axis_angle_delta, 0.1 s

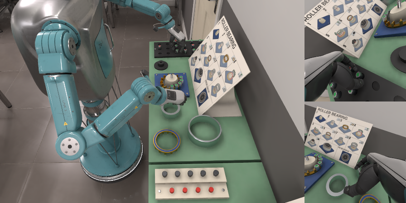R 419 -225 975, 0 42 -91, 100 0 0, 42, tips 15 7 124, 15 86 125, 7 44 74. L 481 266 887, -1 0 -100, -89 45 1, 19, tips 15 -23 124, 15 -71 126, 6 -43 74. Base. Camera 357 -808 1637, -3 67 -75, 100 0 -4

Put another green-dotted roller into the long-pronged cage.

right position: 0.0 0.0 0.0; gripper: 4.2; thumb: 0.0 0.0 0.0; index: 0.0 0.0 0.0; middle: 0.0 0.0 -0.1
left position: 0.0 0.0 -0.2; rotation: 0.19 -0.81 -0.55 0.1; gripper: 1.9; thumb: 0.1 0.0 0.0; index: 0.0 0.0 0.0; middle: 0.0 0.0 -0.1
